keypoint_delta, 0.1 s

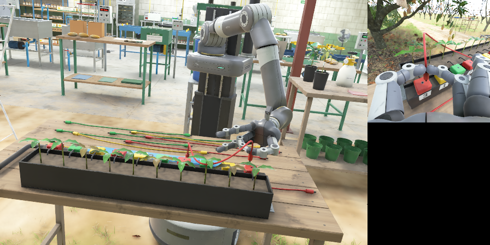R 248 416 926, -54 20 -82, -83 0 55, 0, tips 0 -19 159, 30 108 170, 0 4 161, -30 106 170. Base. Camera 572, 3 34 94, 100 -9 0

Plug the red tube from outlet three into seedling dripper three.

R499501500505500497498500501t500504498i500504497m500493496r500506497 B500500500
